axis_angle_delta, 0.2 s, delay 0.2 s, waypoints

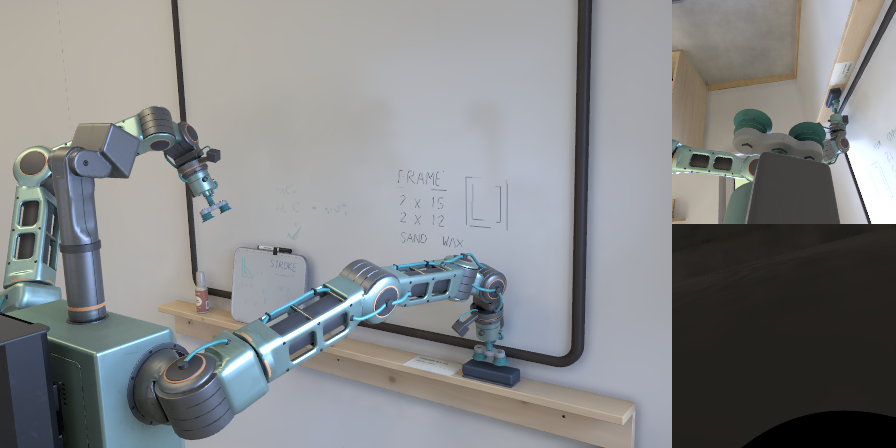R 774 -385 1016, 23 6 -97, 3 -100 -5, 40. L 494 155 1340, 19 -37 -91, 93 -24 29, 40. Camera -584 -1061 1592, 77 62 -17, 62 -78 -4

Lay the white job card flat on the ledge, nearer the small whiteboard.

right position: -1.2 3.1 2.4; rotation: 0.18 0.98 -0.01 0.2
left position: -0.2 0.1 0.1; rotation: -0.43 -0.90 0.12 0.1
